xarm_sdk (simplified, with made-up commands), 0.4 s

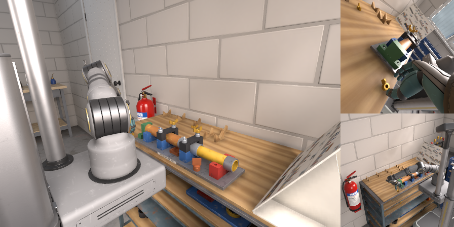R 312 365 59, 0 -1 -100, 6 -100 1, 34, tips 12 16 105, 18 63 105, 3 63 105. Base. Camera -129 -468 411, 63 72 -28, 74 -67 -4
arm.set_servo_cartesian([312.3, 364.9, 58.7, 179.3, 0.3, 3.6])
arm.set_gripper_position(358)
arm.move_thumb(12.5, 16.1, 104.7)
arm.move_index(17.6, 62.5, 105.3)
arm.move_middle(3.4, 62.7, 105.3)
base.move(0.0, 0.0, 0.0)

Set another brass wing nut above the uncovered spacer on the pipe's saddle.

arm.set_servo_cartesian([313.4, 365.0, 56.6, 179.6, 0.1, 3.6])
arm.set_gripper_position(356)
arm.move_thumb(12.6, 15.9, 104.7)
arm.move_index(17.6, 62.2, 105.2)
arm.move_middle(3.5, 62.3, 105.2)
base.move(0.0, -0.2, 0.0)
